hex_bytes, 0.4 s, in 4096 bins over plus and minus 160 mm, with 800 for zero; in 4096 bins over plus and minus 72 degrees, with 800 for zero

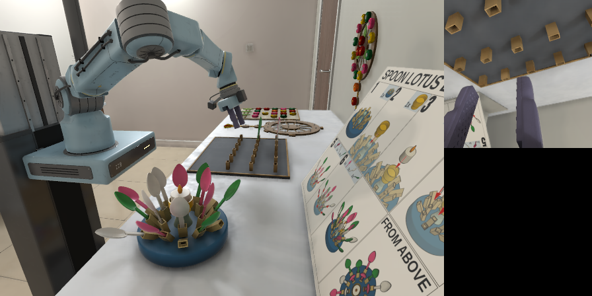R 56 191 805, 33 93 -14, 39 0 92, 40. Camera 315, -1 33 94, 100 4 0

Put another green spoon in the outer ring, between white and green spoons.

7B0CCC8497A3794713728
